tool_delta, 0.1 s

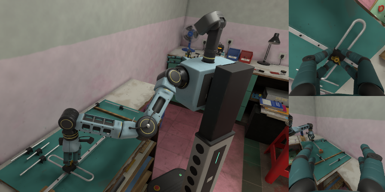R 239 435 1329, -92 7 -39, -40 -12 91, 112, tips 19 -66 131, 19 66 131, -19 66 131, -19 -66 131. L -253 692 647, 0 100 0, 10 0 -99, 18, tips 19 17 131, 19 -17 131, -19 -17 131, -19 17 131. Base. Camera 804, 4 47 88, 100 -9 0

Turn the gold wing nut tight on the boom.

R500500500500500500500 L500499510500500493499m500500500r500500500 B500500500
